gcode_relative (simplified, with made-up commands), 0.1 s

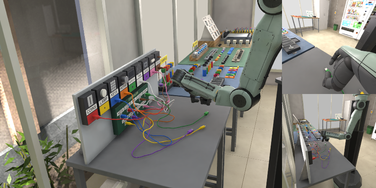R 114 -455 930, -19 -42 -89, -91 40 0, 15, tips 22 32 128, 23 80 130, 8 52 90, -13 49 79. Base. Camera 825 767 1550, -26 -89 -36, -95 31 -8

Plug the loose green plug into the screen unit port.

G91 G1 X-0.3 Y9.6 Z-11.5 A-0.4 B-0.1 C-2.7 S15.9
